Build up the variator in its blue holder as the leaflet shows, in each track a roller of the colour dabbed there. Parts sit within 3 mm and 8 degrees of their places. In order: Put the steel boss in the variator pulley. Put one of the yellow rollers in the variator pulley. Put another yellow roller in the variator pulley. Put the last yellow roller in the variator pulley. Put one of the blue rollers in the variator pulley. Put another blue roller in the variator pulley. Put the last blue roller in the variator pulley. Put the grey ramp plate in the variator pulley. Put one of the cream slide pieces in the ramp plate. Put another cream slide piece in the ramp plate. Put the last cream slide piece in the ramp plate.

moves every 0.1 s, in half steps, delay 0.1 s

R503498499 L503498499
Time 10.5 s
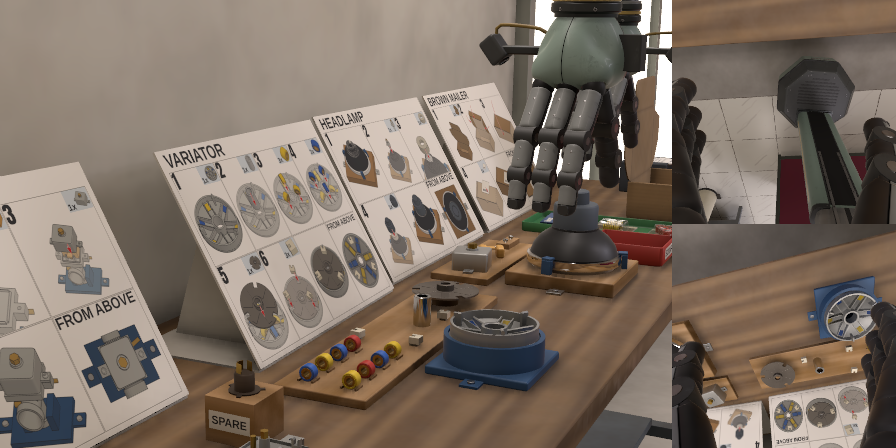C512 R586546581501600500441501419126t500425645i523574647m500574647r477574647e661461586 L553541483499600500559500580126t500576645i523426647m500426647r477426647e568458409

B504503503
B513509510
R498500499 B524518520
B534527528
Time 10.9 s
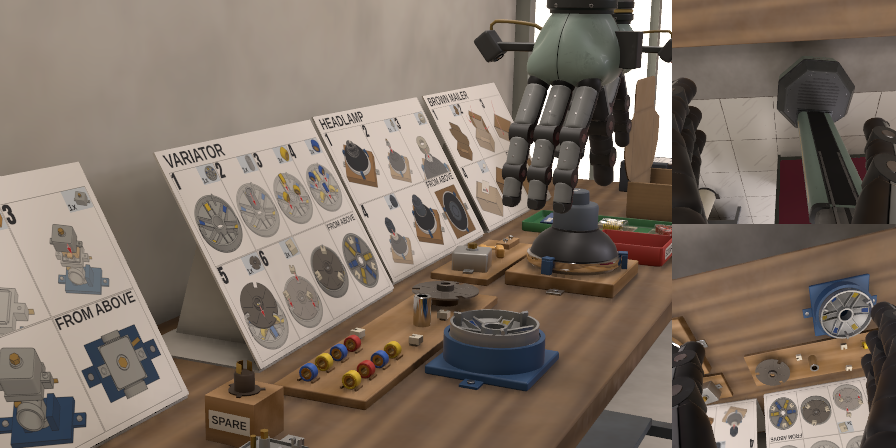C512 R578546579500600500443500418126t500425645i523574647m500574647r477574647e651461586 L548541480499600500557501582126t500576645i523426647m500426647r477426647e563458406

B543534534
B545535536
B544534537
B540532534
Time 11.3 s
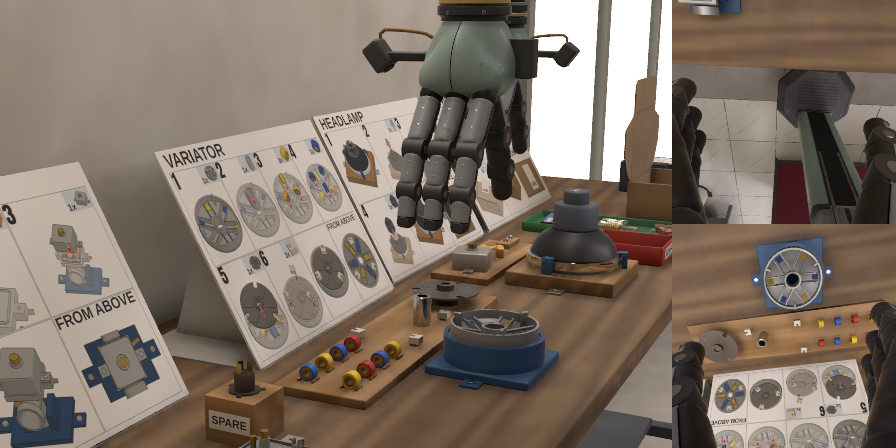C512 R545547568501600500451501413126t500425645i523574647m500574647r477574647e624461583 L524542466500600500549500587126t500576645i523426647m500426647r477426647e551458396

B532525526
B521516518
B509507508
hold
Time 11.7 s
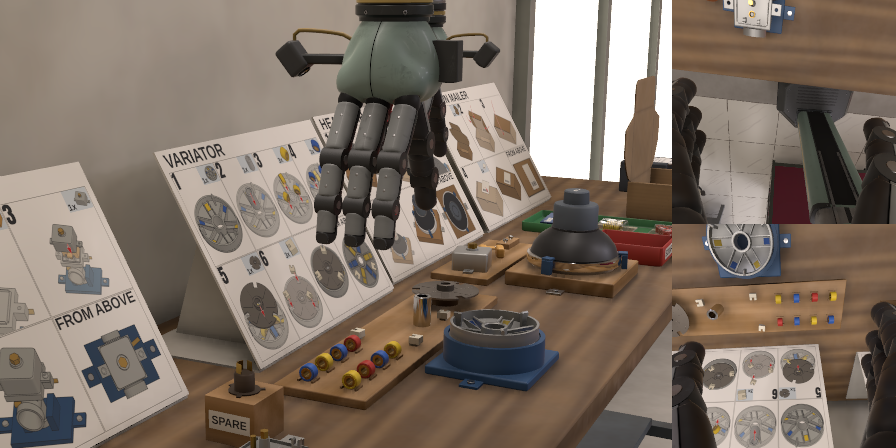C512 R523547557501600501457501410126t500425645i523574647m500574647r477574647e598461578 L509542454500600501543500590126t500576645i523426647m500426647r477426647e540458385

hold
hold
hold
hold
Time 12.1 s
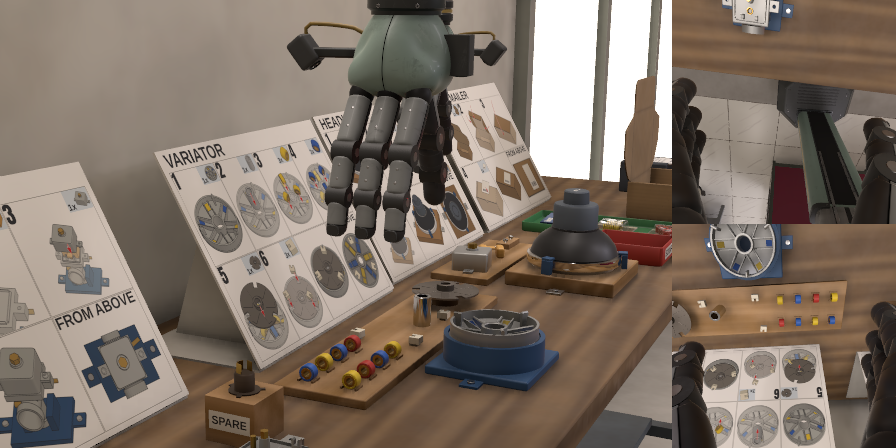C512 R525546558500600500457500410126t500425645i523574647m500574647r477574647e597461578 L512541455499600500543500590126t500576645i523426647m500426647r477426647e540458385

hold
hold
hold
hold
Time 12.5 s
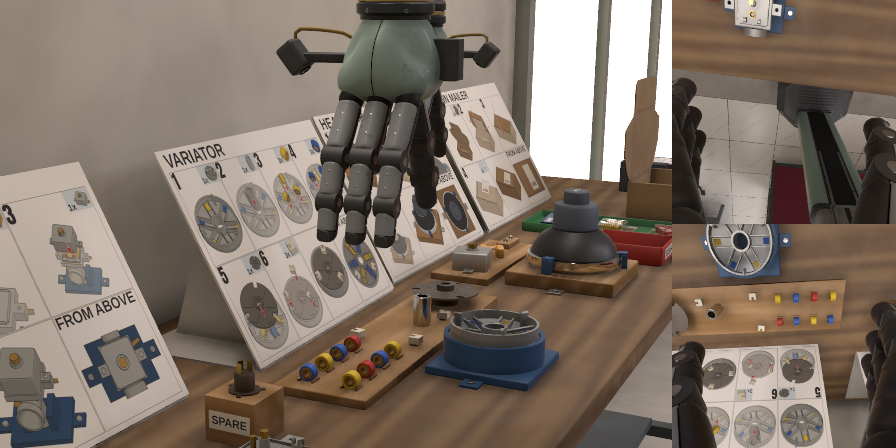C512 R524546558501600500457501410126t500425645i523574647m500574647r477574647e596461577 L510541455499600500543500590126t500576645i523426647m500426647r477426647e539458385

hold
Ri500504498r500504498
Ri500513494r500513494
Ri500518490r500518490
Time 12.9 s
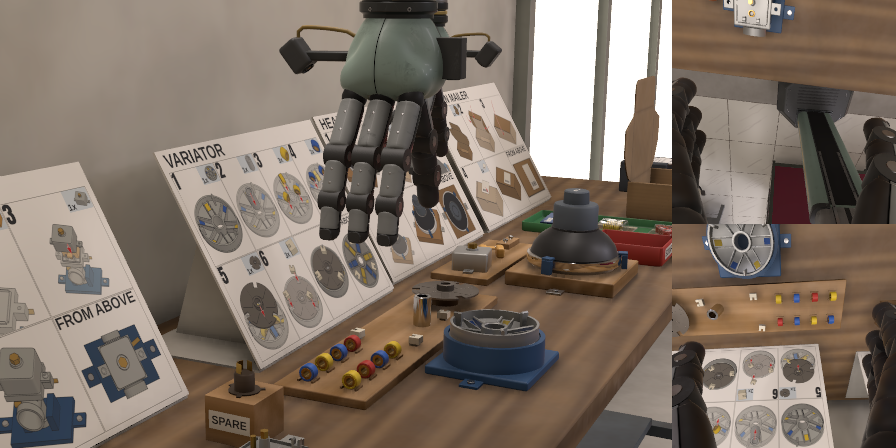C512 R524546558501600500457501410126t500425645i523576646m500574647r477576646e596461577 L510541455499600500543500590126t500576645i523426647m500426647r477426647e539458385

Ri500519489r500519489
Ri500516489r500516489
Ri500512491r500512491
hold
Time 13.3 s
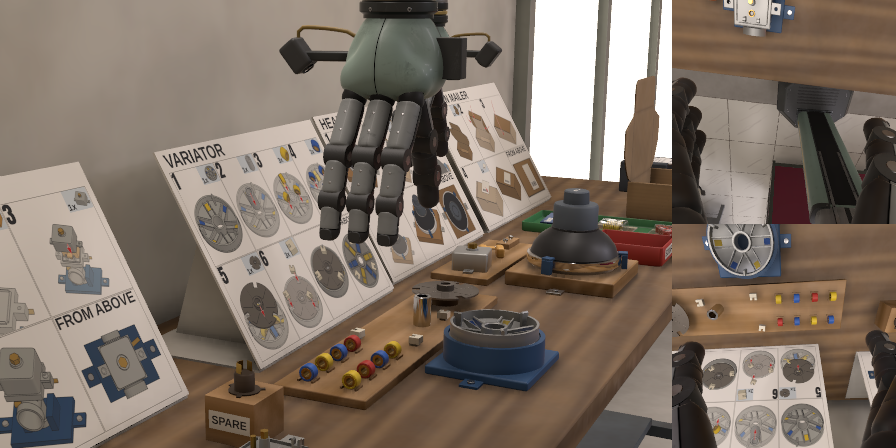C512 R524546558501600500457501410126t500424645i523599632m500574647r477599632e596461577 L511541455499600500543500590126t500576645i523426647m500426647r477426647e540458385

hold
R504506506t500502500m500499500
R505514513500502500500t500505500m500495500
R506520520500504500500t500508500m500492500
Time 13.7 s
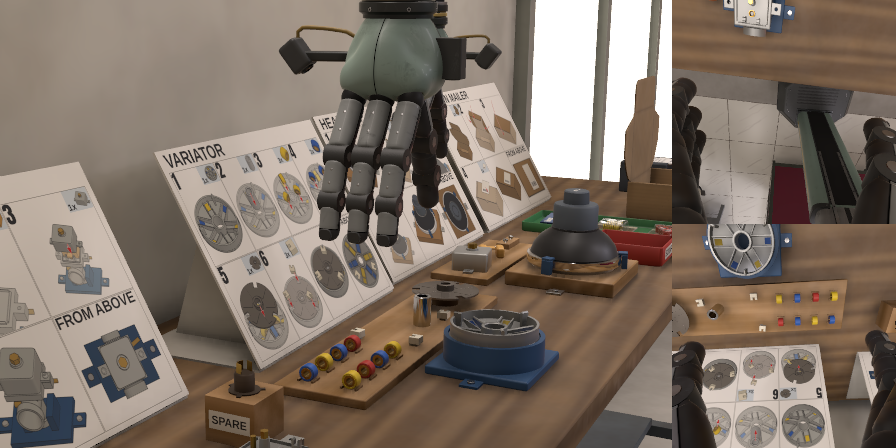C512 R524547558501600500457501410126t500426645i523603629m500573647r477603629e596461578 L510541455499600500543500590126t500576645i523426647m500426647r477426647e539458385

R505526527499504502500t500510500m500491500
R506536534499504502500t500510500m500490500
R508540539499506502500t500509500m500490500
R509544542497506501500t500507499m500489499
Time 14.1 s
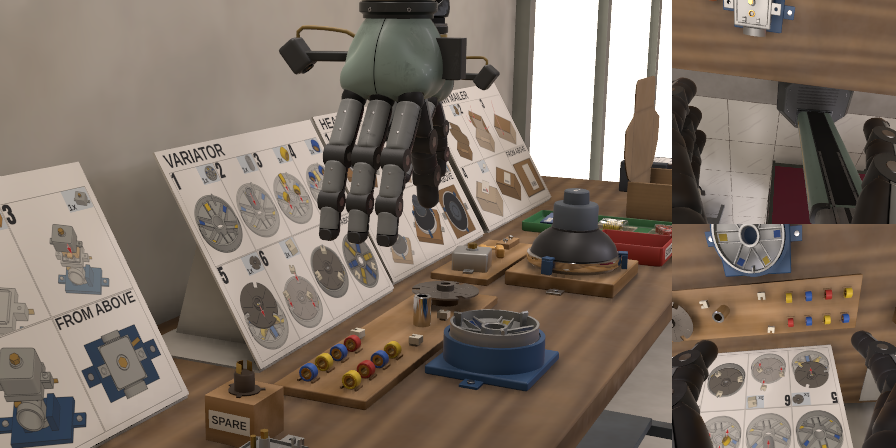C512 R525554565500600500454500411106t500437646i523603629m500561647r477603629e597465582 L510541455499600500543500590126t500576645i523426647m500426647r477426647e539458385

R508546544499506502500t500506499m500489499
R508548545499506502500t500506500m500489500
R508548544499506502500t500507500m500489500
R508548545499506502500t500508500m500489500
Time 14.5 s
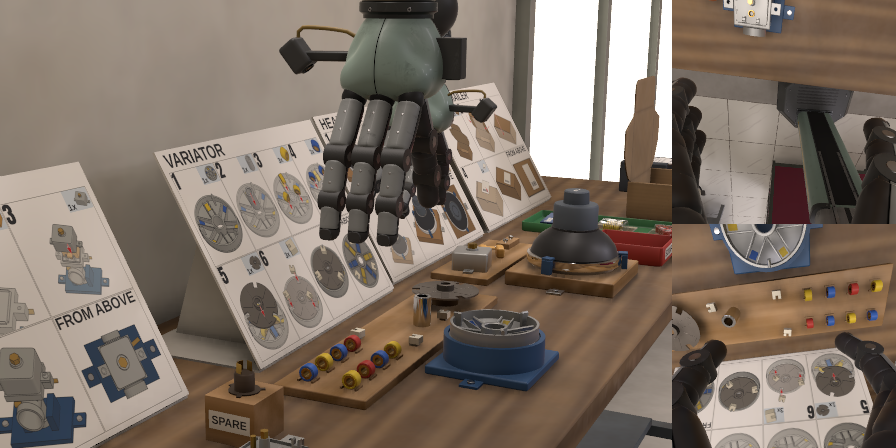C512 R527566576499600499449498414083t500445645i523603629m500546647r477603629e599473590 L510541455499600500543500590126t500576645i523426647m500426647r477426647e540458385

R508546545499506502500t500509500m500489500e502542529
R509548546499508502500t500509500m500489500
R508548544499506502500t500509500m500488500
R508546544499506502500t500509500m500489500e502544525
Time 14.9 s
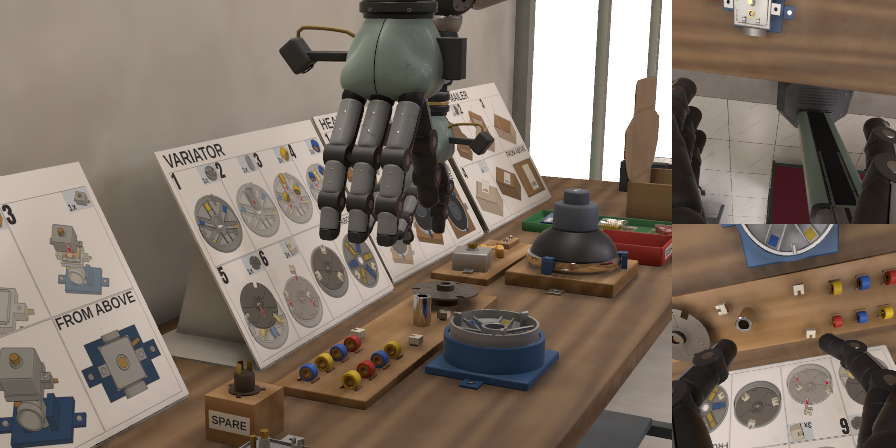C512 R528577586498600498445497416060t500454645i523603629m500532647r477603629e600481596 L510541455499600500543500590126t500576645i523426647m500426647r477426647e540458385

R508546544499506502500t500509500m500495500e502548525
R507542541499506502500t500509500m500496500
R506538538t500510500
R507528532500504500500t500511499e499528511
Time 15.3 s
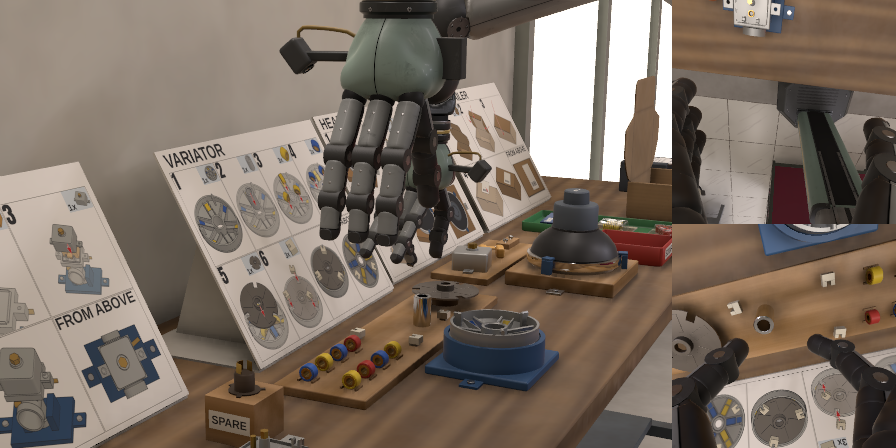C512 R529587595498600497442496419043t500464645i523603629m500525646r477603629e601489601 L510541455499600500543500590126t500576645i523426647m500426647r477426647e540458385

R504520524t500504499i500499501m500493499r500499501e501530512
R503512517t500513496i500497503m500480493r500497503
R504506511t500502500i500500499m500501500r500500499
Rt500502501i500501499r500501499
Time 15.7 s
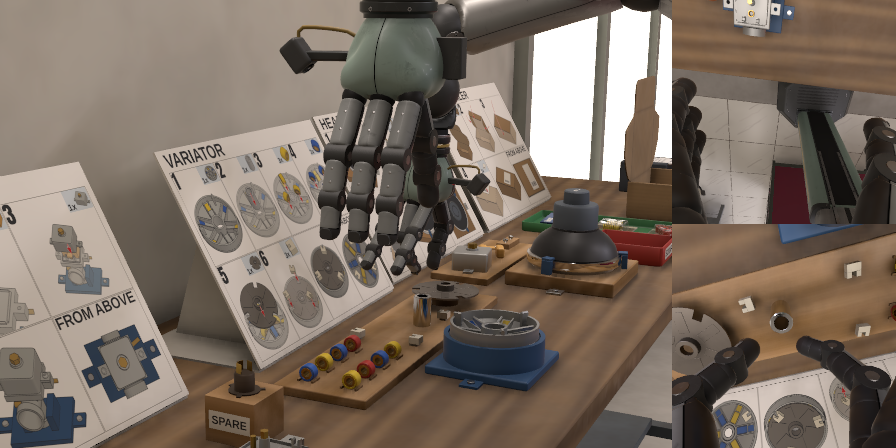C512 R530590599498600497441496419023t500474643i523601631m500514643r477601631e602493603 L510541455499600500543500590126t500576645i523426647m500426647r477426647e540458385

R503500499
hold
hold
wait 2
R503496499
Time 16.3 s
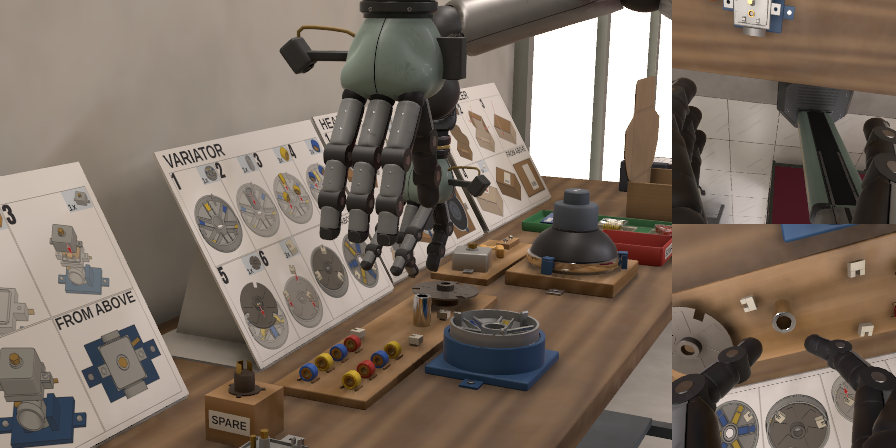C512 R530591599498600497441496419033t500473645i523603629m500524646r477603629e602493603 L510541455499600500543500590126t500576645i523426647m500426647r477426647e540458385

hold
hold
hold
R504512497
R504526495
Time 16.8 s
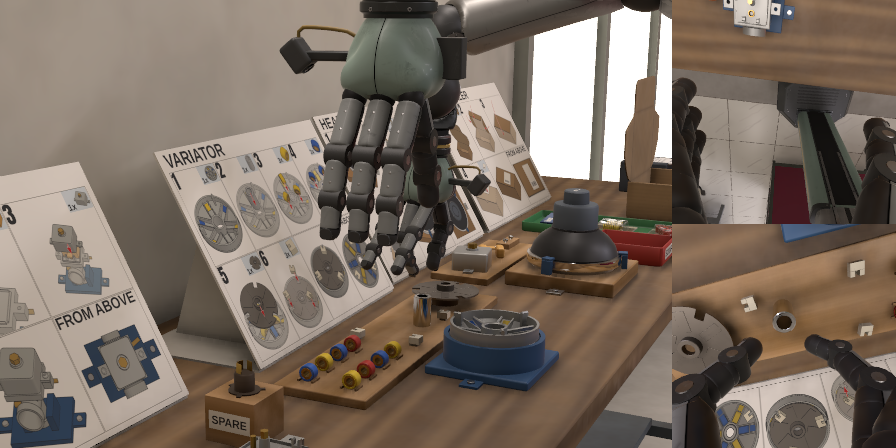C512 R530591599498600497441496419033t500473645i523603629m500524646r477603629e602493603 L511541455499600500543500590126t500576645i523426647m500426647r477426647e540458385

R503536495
R502540496
R501534498
R503522499
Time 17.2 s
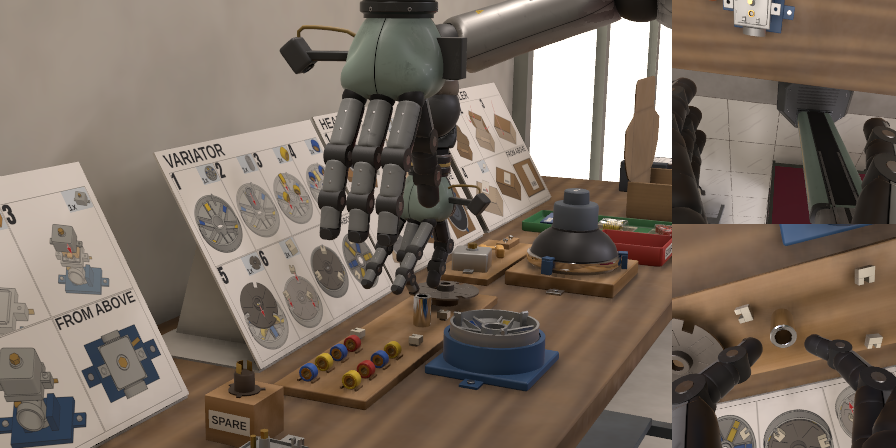C512 R530598599498600497441496419033t500473645i523603629m500524646r477603629e601497603 L510541455499600500543500590126t500576645i523426647m500426647r477426647e540458385

R504508497499500502500
R504502497
hold
hold
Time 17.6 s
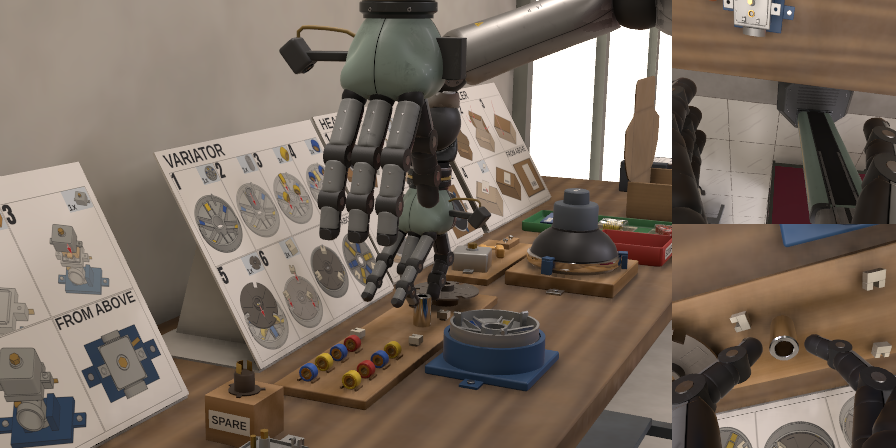C512 R530601598498600497441496419033t500473645i523603629m500524646r477603629e601499604 L511541455499600500543500590126t500576645i523426647m500426647r477426647e540458385

Rt500502500m500499500
Rt500505500m500496500
Rt500505500
Rt500505500m500496500
Rt500505500m500496500
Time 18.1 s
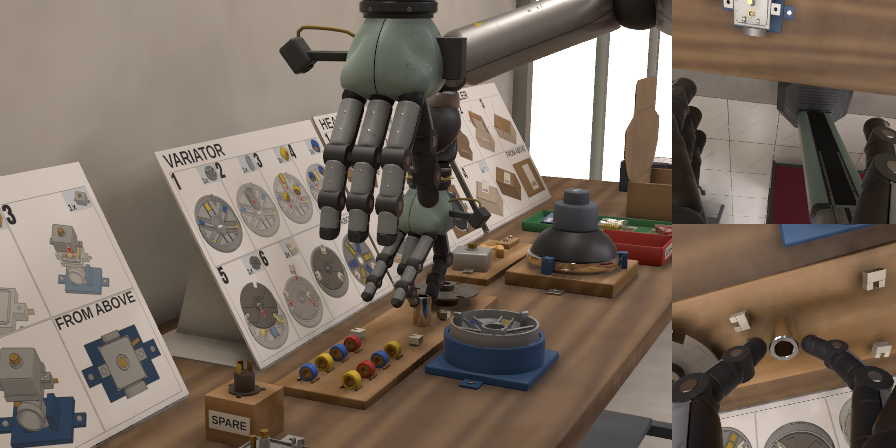C512 R530601598497600497441496419026t500477645i523603629m500521646r477603629e601499604 L510541455499600500543500590126t500576645i523426647m500426647r477426647e540458385

Rt500505500m500496500
Rt500505500m500496500
Rt500502499m500497499
Rt500505498i500497503m500492497r500497503
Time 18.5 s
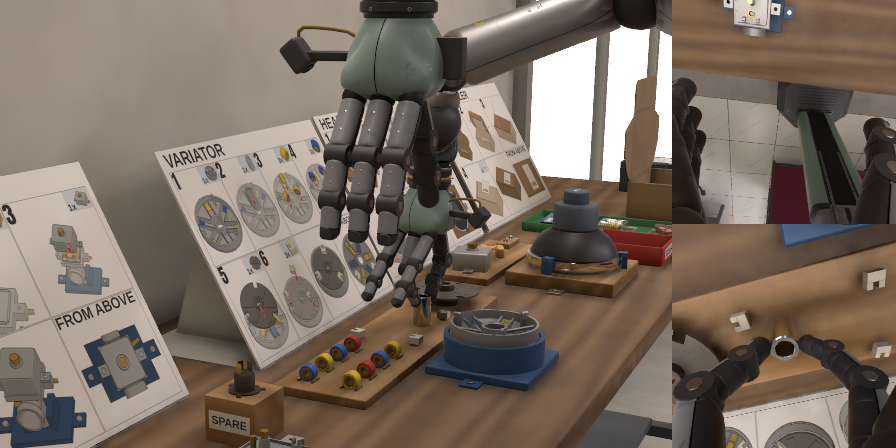C512 R530601599497600497441496419021t500481645i523603629m500519647r477603629e601499604 L511541455499600500543500590126t500576645i523426647m500426647r477426647e540458385

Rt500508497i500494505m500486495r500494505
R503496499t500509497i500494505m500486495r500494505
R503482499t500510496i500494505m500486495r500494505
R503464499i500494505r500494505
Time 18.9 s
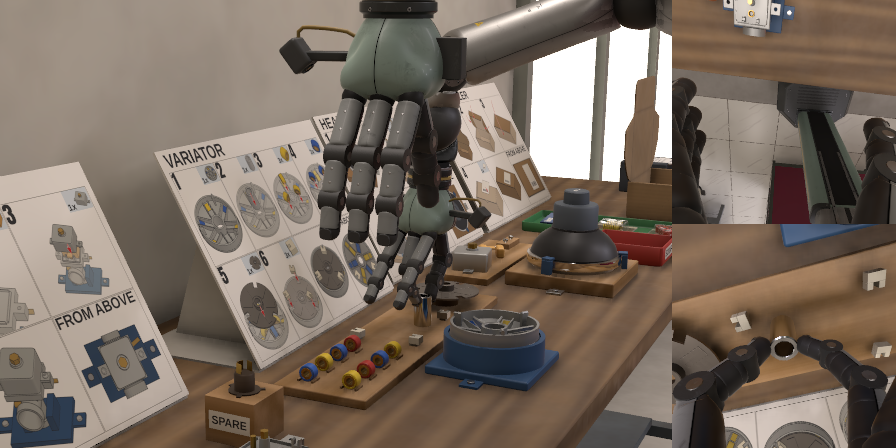C512 R530600599498600497441496419019t500481645i523597634m500517646r477597634e601498604 L510541455499600500543500590126t500576645i523426647m500426647r477426647e540458385

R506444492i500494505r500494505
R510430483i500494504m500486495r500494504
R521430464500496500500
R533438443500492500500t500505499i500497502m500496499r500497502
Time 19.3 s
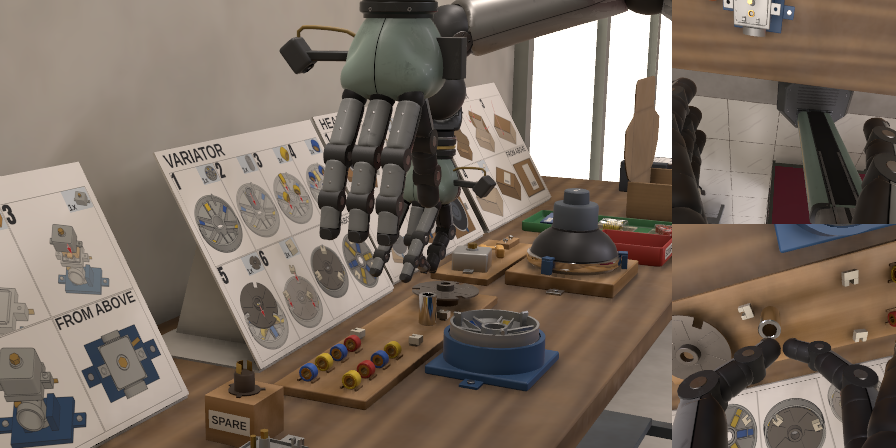C512 R532587595497600497442496419000t500489642i523589639m500505642r477589639e605492604 L511541455499600500543500590126t500576645i523426647m500426647r477426647e540458385

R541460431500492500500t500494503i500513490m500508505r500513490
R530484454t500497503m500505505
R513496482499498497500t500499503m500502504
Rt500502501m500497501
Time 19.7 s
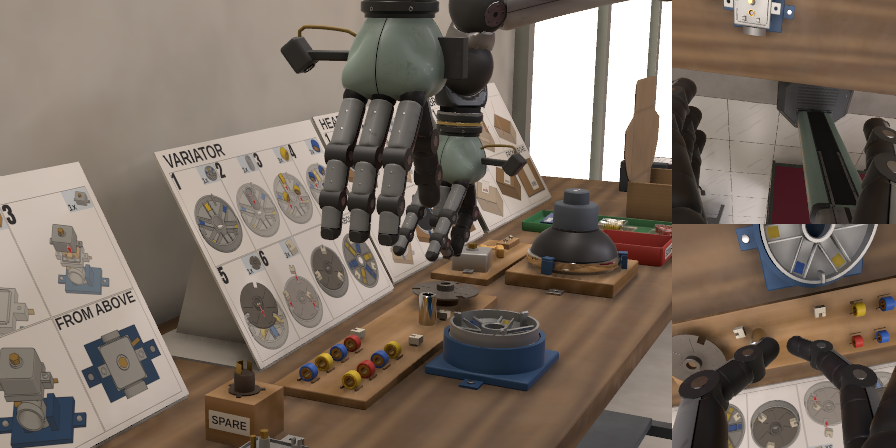C512 R538581585497600497445496416006t500487644i523601631m500510647r477601631e609489605 L511541455499600500543500590126t500576645i523426647m500426647r477426647e539458385

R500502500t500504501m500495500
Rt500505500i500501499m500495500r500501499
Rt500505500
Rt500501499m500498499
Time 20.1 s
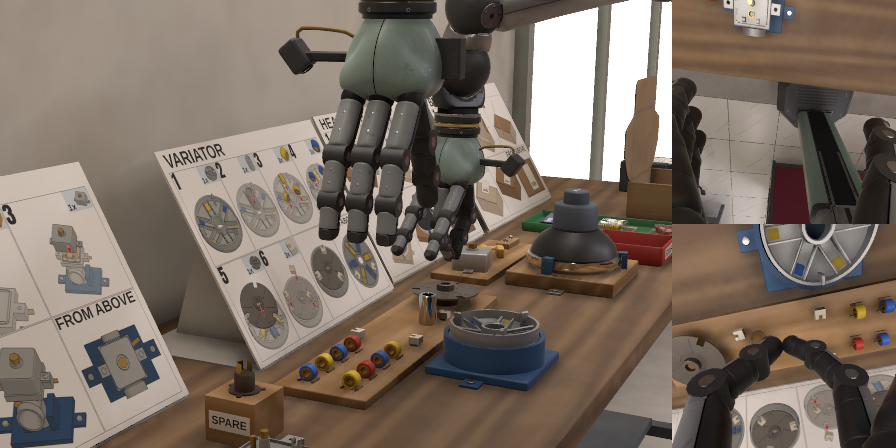C512 R538582585498600496445496416000t500491645i523602630m500506647r477602630e609490605 L510541455499600500543500590126t500576645i523426647m500426647r477426647e540458385

R499502506t500497500m500502499
R493510519500502500500t500490500m500510500
R489520533500504500500t500485500m500517500
R486526544502506501500t500485500m500516500
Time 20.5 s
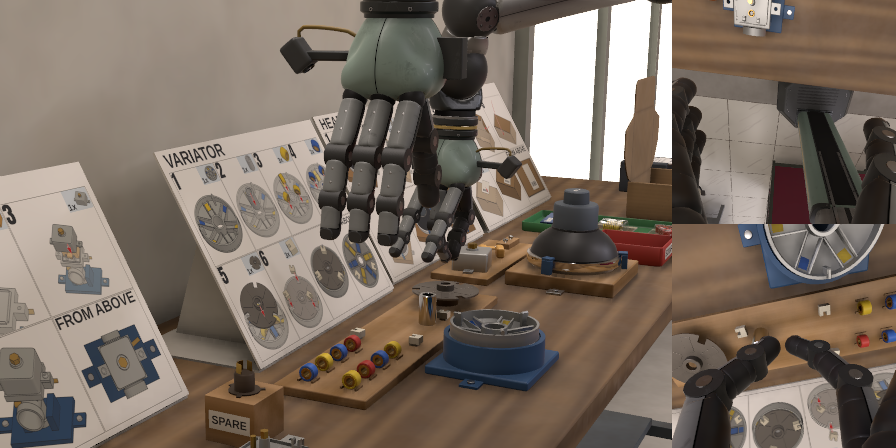C512 R537583588498600496445496417008t500486645i523601630m500511647r477601630e608490605 L511541455499600500543500590126t500576645i523426647m500426647r477426647e540458385

R484528550502506501500t500490500
R483524547
R488518534499504502500
R492510523m500501500
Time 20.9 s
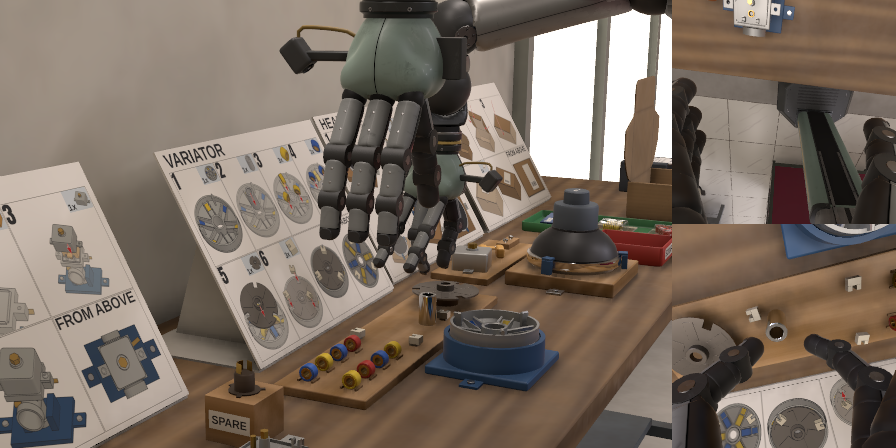C512 R533589598498600497442496419032t500474645i523601630m500524647r477601630e606494605 L510541455499600500543500590126t500576645i523426647m500426647r477426647e540458385

R497506512
R501500503502500501500
hold
hold
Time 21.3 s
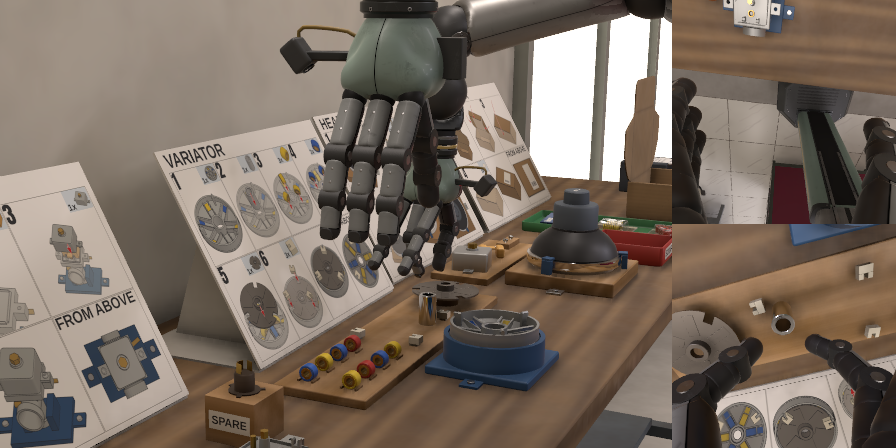C512 R532591601497600497441496420034t500474645i523601630m500525647r477601630e605495605 L511541455499600500543500590126t500576645i523426647m500426647r477426647e540458385

R501512498
R501526498
R502536496
R502538496
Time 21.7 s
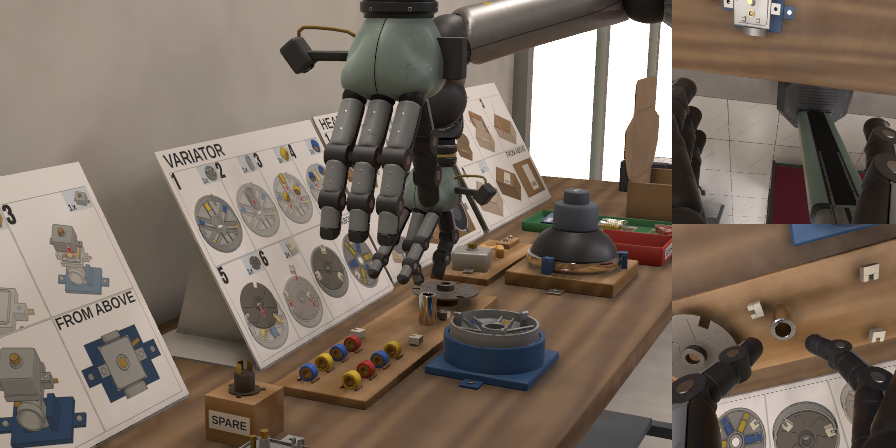C512 R532594601497600497441496420034t500474645i523601630m500525647r477601630e604497605 L511541455499600500543500590126t500576645i523426647m500426647r477426647e540458385

R503532499
R503520499
R503508499
hold
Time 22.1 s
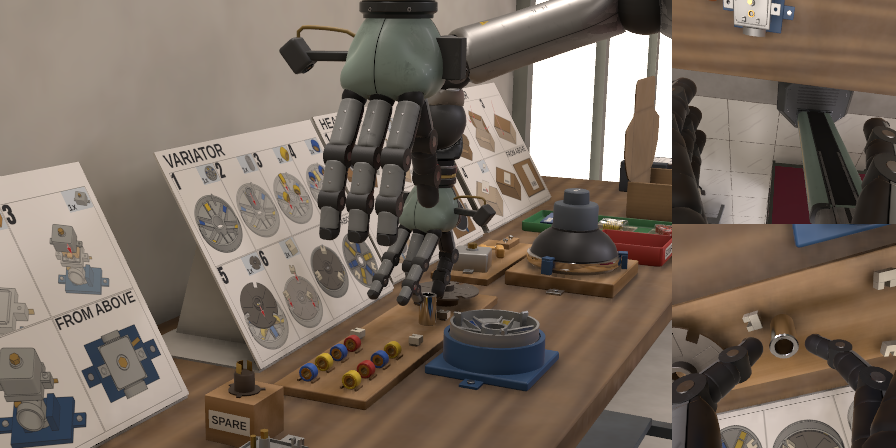C512 R532601600498600497441496420034t500474645i523601630m500525647r477601630e603500605 L510541455499600500543500590126t500576645i523426647m500426647r477426647e540458385

hold
Rt500503500m500498500
Rt500506500m500495500
Rm500495500
Rt500506500m500495500
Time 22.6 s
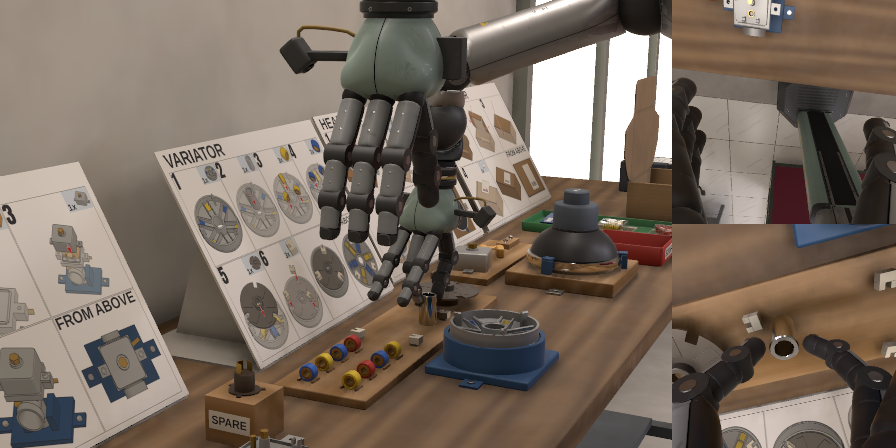C512 R532601600497600497441496420027t500477645i523601630m500522647r477601630e603500606 L510541455499600500543500590126t500576645i523426647m500426647r477426647e540458385

Rt500506500m500495500
Rt500506500m500495500
Rt500502499m500497499
Rt500505497i500499500m500491496r500499500
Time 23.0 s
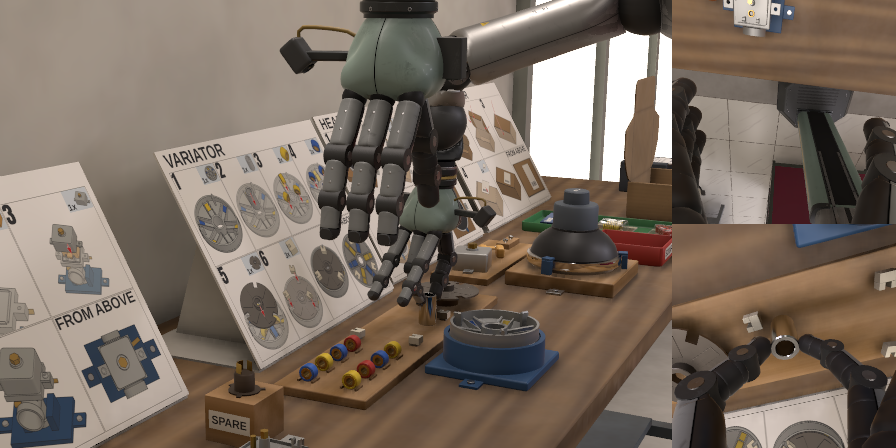C512 R532601600497600497441496420020t500481646i523601630m500519647r477601630e603500606 L511541455499600500543500590126t500576645i523426647m500426647r477426647e540458385

Rt500509496i500496503m500485494r500496503
Rt500510496i500494505m500485494r500494505
R501494498i500494504r500494504e492492494
R501482498i500496503r500496503
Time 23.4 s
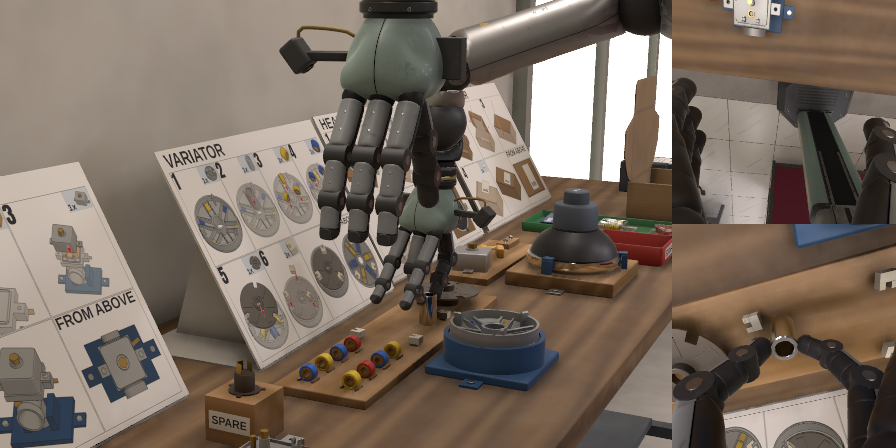C512 R532601600497600497441496420019t500481645i523594637m500518646r477594637e603501606 L510541455499600500543500590126t500576645i523426647m500426647r477426647e540458385

R504464497i500497502r500497502
R506444492500498500500
R510430483
R520428461500496500500
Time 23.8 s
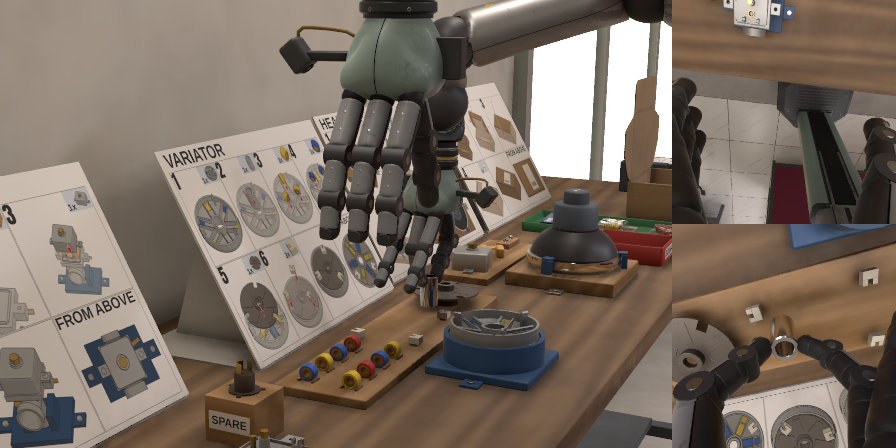C512 R533590599497600497441496419019t500481645i523587641m500518646r477587641e606494605 L510541455499600500543500590126t500576645i523426647m500426647r477426647e540458385

R533440438501492498500
R540462424501490498500e516476499
R541482416498490499500e513484500
R545496413498490499500
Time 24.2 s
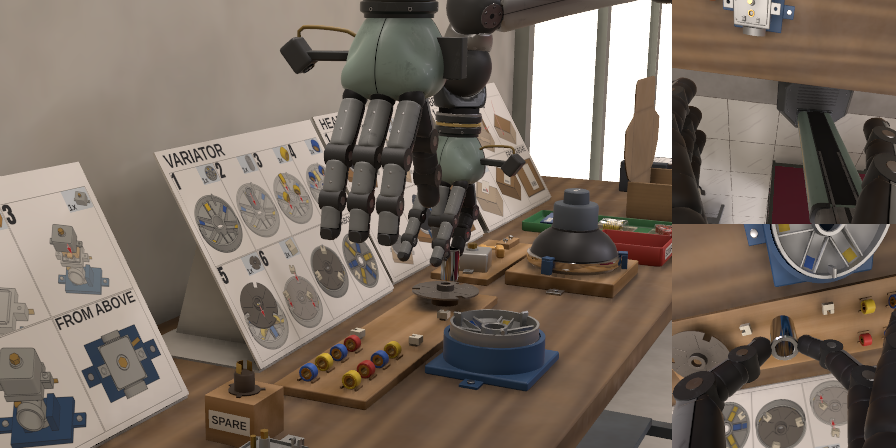C512 R539582586497600497446496416019t500481645i523587641m500518646r477587641e610490605 L511541455499600500543500590126t500576645i523426647m500426647r477426647e540458385

R544502415500492500500
R540510424500492500500
R532516440498494499500
R521516459
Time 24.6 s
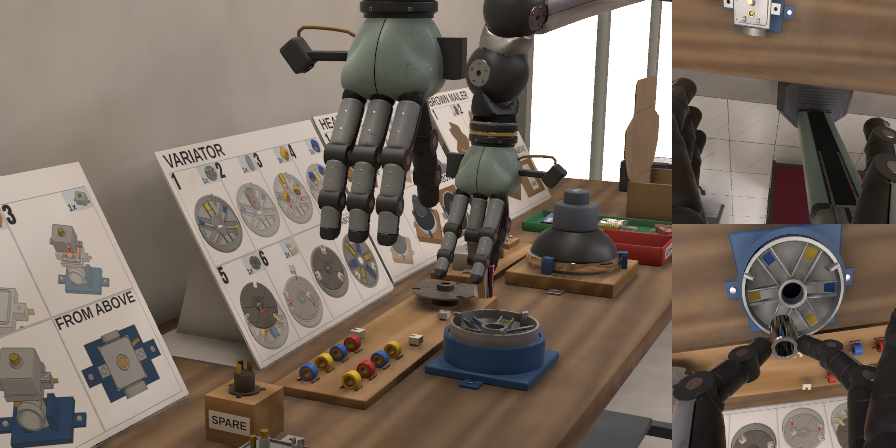C512 R548584567497600497452496412019t500481645i523587641m500518646r477587641e611490606 L511541455499600500543500590126t500576645i523426647m500426647r477426647e540458385

R511514476
R505508489
hold
hold
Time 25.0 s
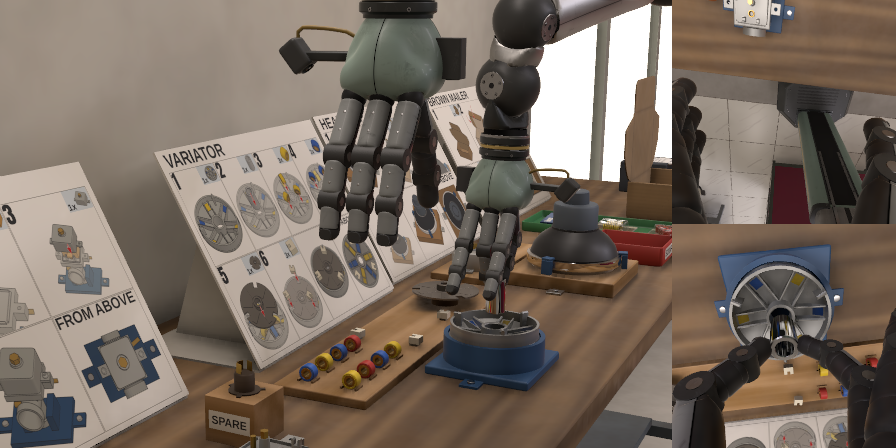C512 R550586564498600497452496412019t500481645i523587641m500518646r477587641e610491606 L510541455499600500543500590126t500576645i523426647m500426647r477426647e540458385

R504510500499498502500
R504524502
R504530502499500502500e495512502
R502530501
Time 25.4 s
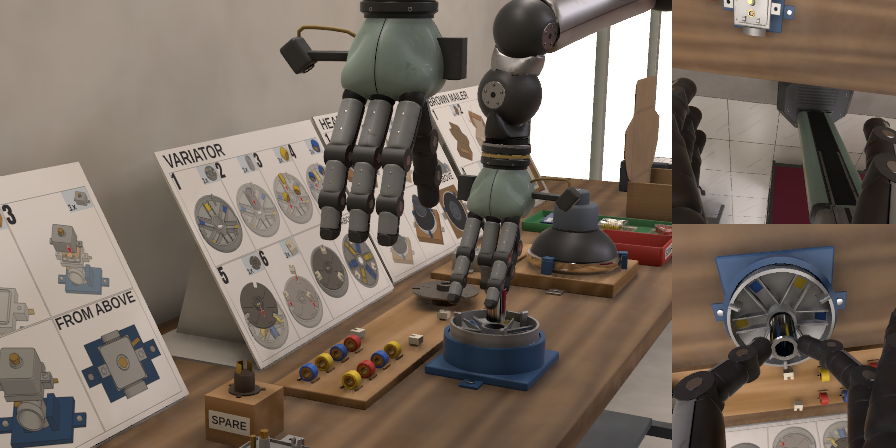C512 R550589565497600496453495412019t500481645i523587641m500518646r477587641e610493606 L511541455499600500543500590126t500576645i523426647m500426647r477426647e540458385

R503532499
R500528500
R501520498
R503512499
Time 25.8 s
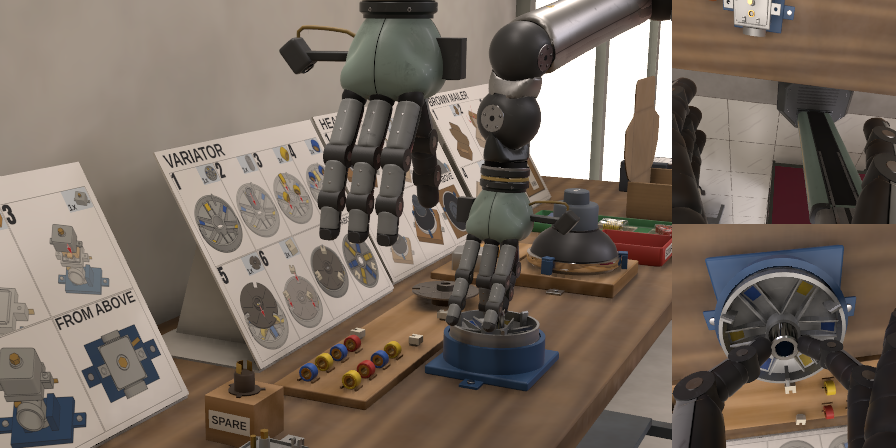C512 R550596565497600496453495412019t500481645i523587641m500518646r477587641e608496607 L510541455499600500543500590126t500576645i523426647m500426647r477426647e539458385

R503506499
hold
hold
hold
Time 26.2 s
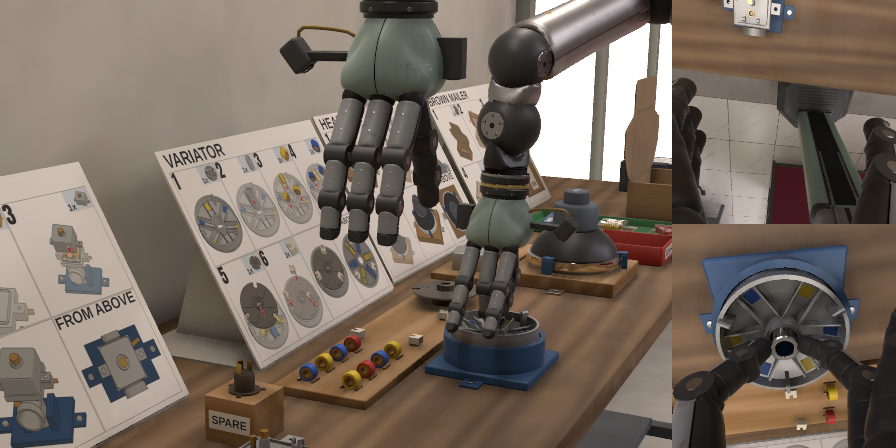C512 R550598565497600496453495412019t500481645i523587641m500518646r477587641e608497607 L511541455499600500543500590126t500576645i523426647m500426647r477426647e539458385

Rt500505499i500501499m500492498r500501499
Rt500499500i500501500m500499500r500501500
Rm500501500
Ri500501499r500501499
Rt500499500m500501500
Rt500497500i500505497m500503500r500505497
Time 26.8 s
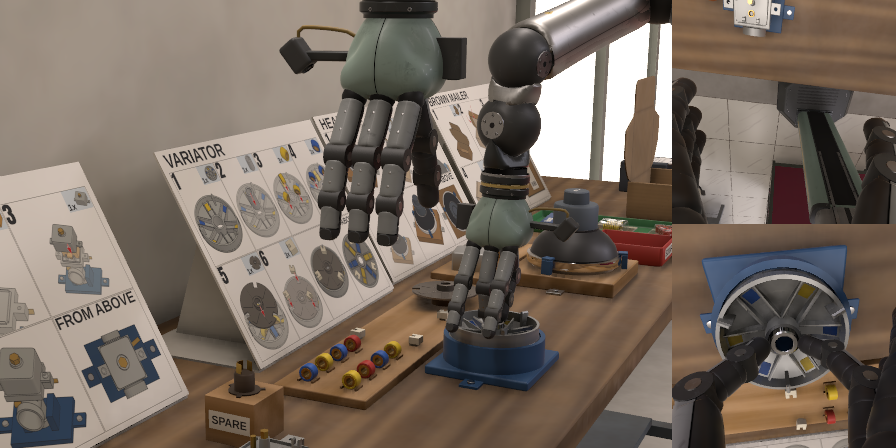C512 R550598565496600496453495412021t500480645i523587641m500519647r477587641e608497607 L510541455499600500543500590126t500576645i523426647m500426647r477426647e539458385

Rt500496500i500511493r500511493
Ri500510492m500503500r500510492
Ri500506495r500506495
Ri500504497r500504497
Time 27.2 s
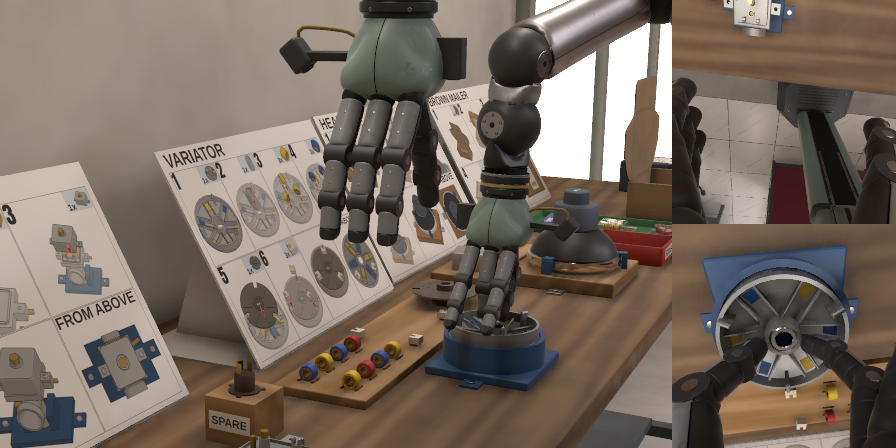C512 R550598565496600496453495412028t500476645i523594636m500522647r477594636e608497607 L510541455499600500543500590126t500576645i523426647m500426647r477426647e539458385

R503488499
R503470499
R482462501i500504496r500504496
R445466499i500504496r500504496
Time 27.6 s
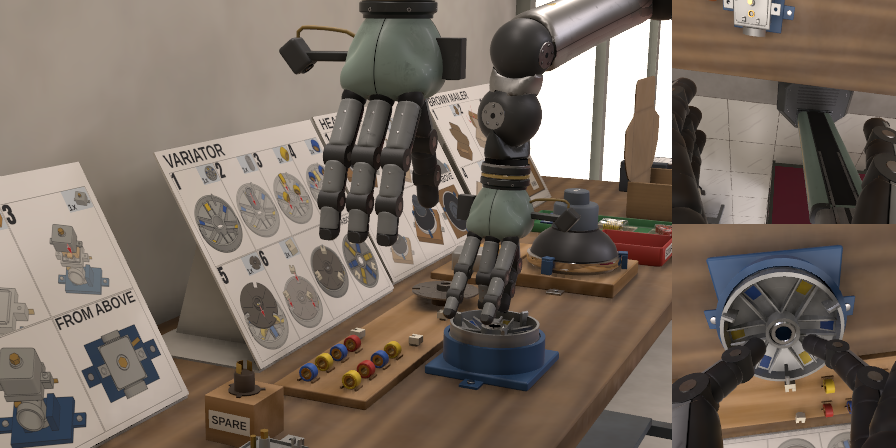C512 R548593565496600496453495412029t500476645i523598633m500523647r477598633e608495606 L511541455499600500543500590126t500576645i523426647m500426647r477426647e539458385

R413480497500498500500e433482460
R399496499499498497500i500505495r500505495
R402508498
R413520497500498500500
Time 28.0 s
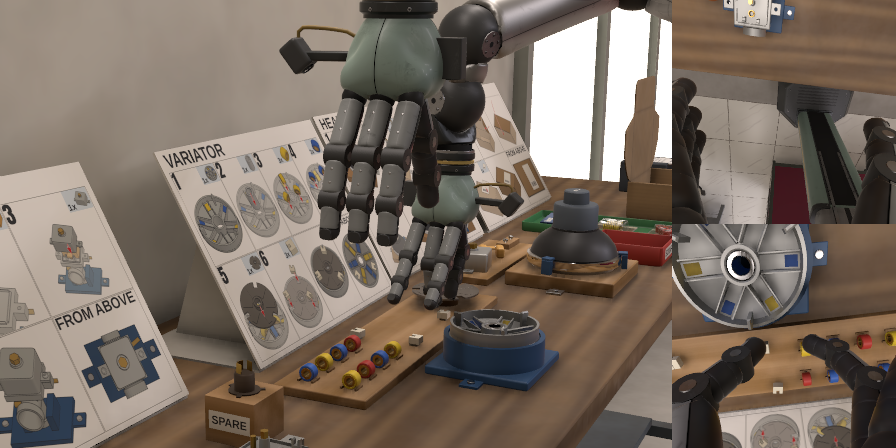C512 R530591565498600495453495412029t500476645i523597634m500523647r477597634e597492600 L510541455499600500543500590126t500576645i523426647m500426647r477426647e539458385

R439526498
R467526500
R484518501
R497508501
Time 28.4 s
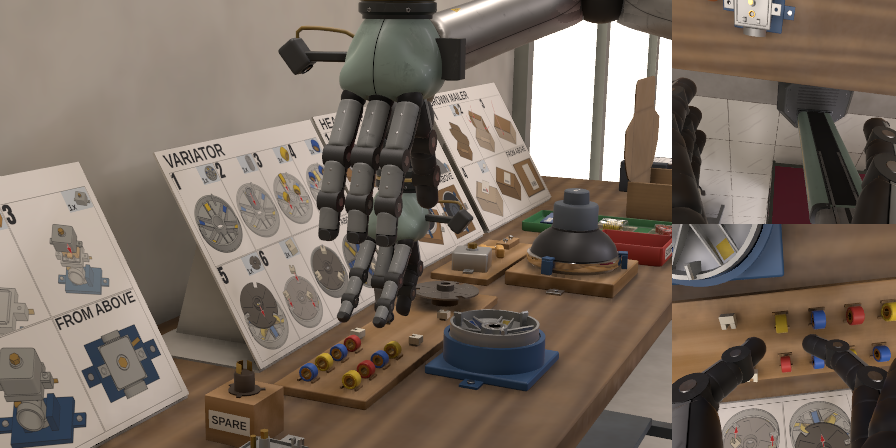C512 R518597565498600495454495411029t500476645i523598633m500523647r477598633e584497592 L510541455499600500543500590126t500576645i523426647m500426647r477426647e540458385

R502500501499500502500
hold
hold
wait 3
R504498502
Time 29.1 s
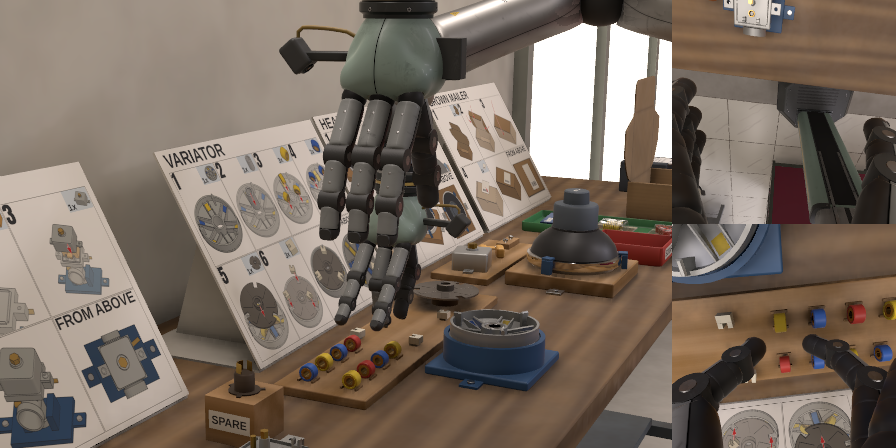C512 R518597565498600495454494411029t500476645i523598633m500523647r477598633e585497592 L510541455499600500543500590126t500576645i523426647m500426647r477426647e540458385

hold
hold
hold
R503506499t500504500m500496500
R503514499500498500500t500502499m500497499
